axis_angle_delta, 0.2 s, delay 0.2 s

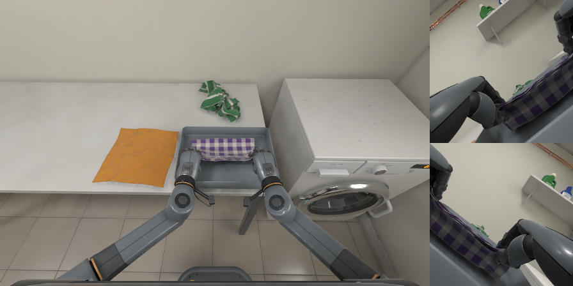R 524 -145 873, 72 9 -68, 68 8 73, 0, tips 14 38 125, 24 53 125, 6 55 127, -13 48 121. L 528 67 873, 73 -4 -68, -68 7 -73, 0, tips 16 -36 124, 24 -51 125, 6 -51 126, -13 -47 121. Base. Head 0 52. Camera 126 0 1464, 62 0 -78, 0 -100 0

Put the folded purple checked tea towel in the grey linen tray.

right position: 0.4 0.0 0.4; rotation: -0.43 0.90 -0.01 1.1; gripper: 0.0; thumb: 0.2 0.4 -0.1; index: 0.0 0.0 -0.1; middle: 0.0 -0.3 -0.2; ring: 0.0 0.5 0.0
left position: 0.3 -0.2 0.3; rotation: -0.02 1.00 0.02 0.9; thumb: 0.1 -0.4 0.0; index: 0.0 -0.5 0.1; middle: 0.0 -0.4 -0.2; ring: -0.1 -0.7 0.0
base: 0.0 0.0 0.0
head: -0.1 0.0
